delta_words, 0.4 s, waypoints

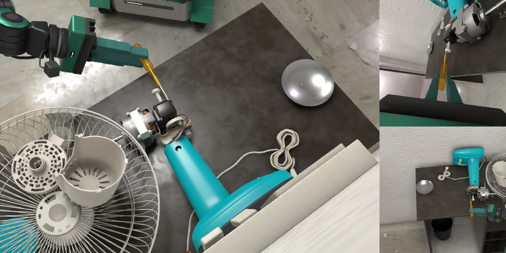R -116 849 480, 89 45 6, -43 88 -22, 19. Camera 901, 0 94 35, 100 0 0

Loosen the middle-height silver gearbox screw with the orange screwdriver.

R right 5 up 4 near 2 tipnear 14 ccw 1 tipleft 24 close 19
